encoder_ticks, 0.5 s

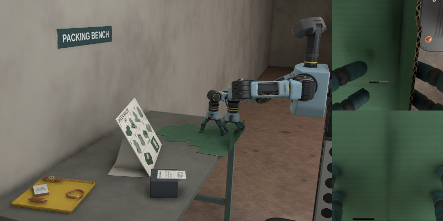R joints 55 10 -54 60 46 -93 38, 558 -97 794, 0 0 -100, 100 -1 0, 112, tips 19 -66 131, 19 67 130, -19 67 131, -19 -67 132. L joints 88 20 -108 98 85 -72 78, 420 28 830, 0 0 -100, -100 2 0, 41, tips 19 29 113, 19 -28 113, -19 -29 113, -19 29 113. Torso joints 674. Base. Camera 64 2002 1493, 34 -90 -26, -93 -36 2
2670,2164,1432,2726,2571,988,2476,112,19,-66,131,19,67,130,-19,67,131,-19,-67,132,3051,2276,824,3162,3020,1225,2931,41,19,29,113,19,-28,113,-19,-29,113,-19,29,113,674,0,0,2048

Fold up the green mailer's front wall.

2659,2167,1427,2728,2563,1009,2478,102,19,-62,133,19,65,131,-19,64,132,-19,-61,134,3020,2232,838,3009,3041,1226,2824,40,19,28,113,19,-29,112,-19,-29,113,-19,28,112,674,0,0,2048
